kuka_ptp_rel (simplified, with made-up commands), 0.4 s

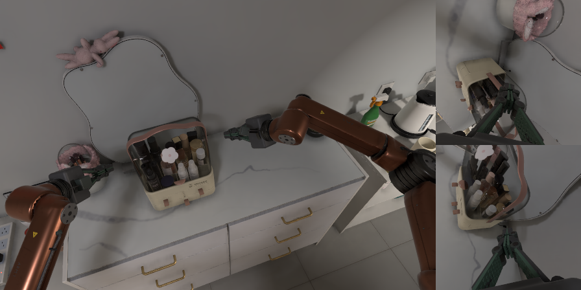R joints 70 53 -47 90 -111 55 -51, 736 -73 274, 65 44 -62, 69 0 73, 0. L joints 44 68 -22 100 82 -59 -69, 737 351 276, 65 -44 -62, 69 0 73, 0. Torso joints 447. Camera 167 126 969, 60 -16 -78, -32 -95 -5

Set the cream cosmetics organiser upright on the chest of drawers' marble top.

R: PTP_REL {A1 0.31, A2 -1.28, A3 -0.44, A4 -1.34, A5 -0.61, A6 -0.32, A7 -0.12}
R: GRIP(0.3)
L: PTP_REL {A1 0.65, A2 -1.21, A3 -1.00, A4 -0.53, A5 -1.25, A6 0.25, A7 0.42}
